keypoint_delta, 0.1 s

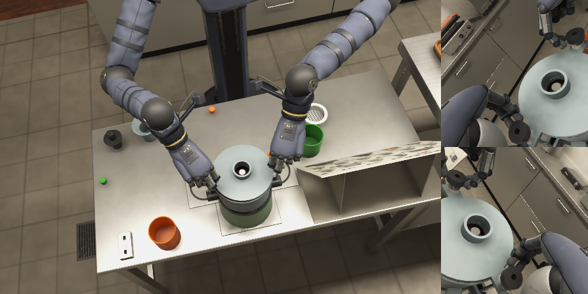R -128 910 409, 1 100 1, 65 0 -76, 35, tips 15 22 124, 24 72 125, 7 72 125, -10 40 66, -22 39 60. L 65 902 444, -1 100 -1, 32 1 95, 25, tips 15 -26 124, 24 -67 125, 6 -65 125, -10 -43 56, -22 -41 51. Base. Camera 1178, -8 88 47, 100 9 0

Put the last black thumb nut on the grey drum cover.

R500500500498500504503500497t500500500i500500500m500499500r500500500l500500500 L500504500495500485505501514t500487497i499506499m500507498r500500500l500500500 B500500500
